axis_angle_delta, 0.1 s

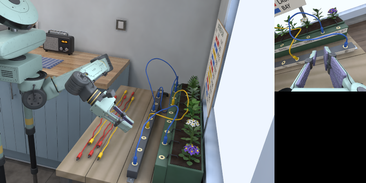R 726 -202 119, 84 -2 -55, -19 -95 -26, 21. Base. Camera 849 -1046 628, -11 91 -40, 98 16 10

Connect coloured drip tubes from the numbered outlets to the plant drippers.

position: -0.7 6.4 -0.2; rotation: 0.59 0.72 -0.37 13.6
